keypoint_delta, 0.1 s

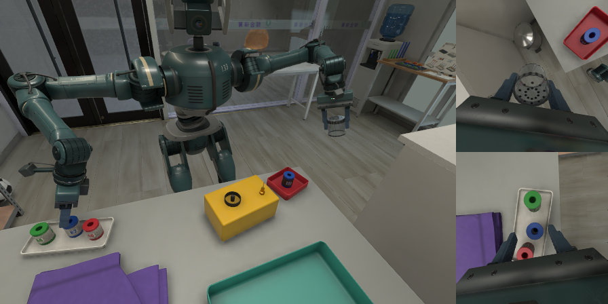R -438 517 379, -35 92 -19, -46 1 89, 64. L 415 378 689, 27 93 -25, -83 36 42, 59. Base. Camera 615, 2 60 80, 100 -4 0

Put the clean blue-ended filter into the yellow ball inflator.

R495516499497500506503500495 L500500500509495495489504505
